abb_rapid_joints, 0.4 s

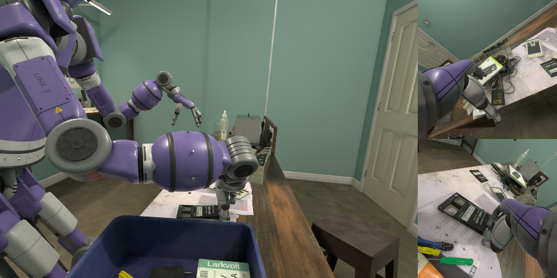R joints 49 28 -14 70 67 -81 -76, 504 -234 9, 0 0 -100, 25 97 0, 2, tips 17 33 106, 19 57 108, 7 44 64, -10 42 57. L joints 40 28 4 118 40 -96 -5, 484 257 191, 0 0 -100, -94 34 0, 96, tips 15 12 123, 21 -106 124, 4 -106 125, -13 -107 122. Torso joints 454. Base. Camera 309 -752 329, 27 94 -20, 96 -27 5
T_ROB_R: MoveAbsJ [49.1,28.1,-13.8,69.7,66.9,-81.4,-75.9], vmax, fine, tool0;
T_ROB_R: g_MoveTo 2.4;
T_ROB_R: Set_thumb [17.4,33.1,106.1];
T_ROB_R: Set_index [18.7,56.7,108.0];
T_ROB_R: Set_middle [6.5,44.4,64.2];
T_ROB_R: Set_ring [-10.1,42.1,57.5];
T_ROB_L: MoveAbsJ [40.5,28.1,4.0,118.0,39.8,-96.4,-5.1], vmax, fine, tool0;
T_ROB_L: g_MoveTo 96.0;
T_ROB_L: Set_thumb [15.0,12.0,123.1];
T_ROB_L: Set_index [21.1,-105.7,124.2];
T_ROB_L: Set_middle [4.0,-106.2,125.3];
T_ROB_L: Set_ring [-12.5,-106.9,121.5];
Set_torso [454.0];
Set_base [0.0,0.0,0.0];

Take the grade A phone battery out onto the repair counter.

T_ROB_R: g_MoveTo 8.8;
T_ROB_R: Set_thumb [17.4,30.2,106.3];
T_ROB_R: Set_index [17.8,63.0,107.9];
T_ROB_R: Set_middle [6.5,43.7,73.1];
T_ROB_R: Set_ring [-10.0,40.2,65.4];
Set_base [0.1,-0.1,0.0];
